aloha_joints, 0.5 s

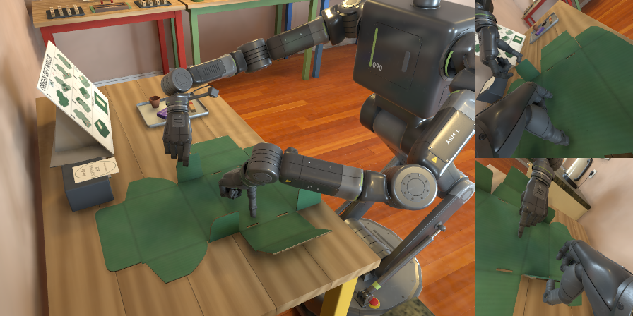R joints 68 26 -56 52 93 -66 -57, 622 -151 852, 4 8 -100, 35 93 8, 28, tips 16 18 106, 16 78 108, 6 44 75, -10 40 66, -21 39 60. L joints 52 13 -46 70 66 -72 -44, 533 15 795, 1 1 -100, -20 98 1, 61, tips 14 4 125, 14 -99 126, 6 -44 73, -10 -40 64, -21 -39 58. Torso joints 277. Base. Camera 855 657 1463, -35 -73 -59, -90 44 -1
[0.908, 0.234, -0.811, 1.221, 1.150, -1.264, -0.776, 0.63, 0.014, 0.004, 0.125, 0.014, -0.099, 0.126, 0.006, -0.044, 0.073, -0.010, -0.040, 0.064, -0.021, -0.039, 0.058, 1.181, 0.450, -0.986, 0.906, 1.622, -1.157, -1.001, 0.30, 0.016, 0.018, 0.106, 0.016, 0.078, 0.108, 0.006, 0.044, 0.075, -0.010, 0.040, 0.066, -0.021, 0.039, 0.060, 0.277, 0.000, 0.000, 0.000]

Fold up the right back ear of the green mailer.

[0.914, 0.220, -0.839, 1.190, 1.119, -1.275, -0.762, 0.46, 0.015, 0.000, 0.126, 0.015, -0.094, 0.127, 0.006, -0.044, 0.067, -0.010, -0.040, 0.059, -0.020, -0.040, 0.054, 1.174, 0.306, -1.058, 0.857, 1.575, -1.046, -0.926, 0.30, 0.017, 0.017, 0.106, 0.016, 0.079, 0.108, 0.006, 0.043, 0.074, -0.010, 0.040, 0.066, -0.021, 0.038, 0.060, 0.276, 0.000, 0.000, 0.001]
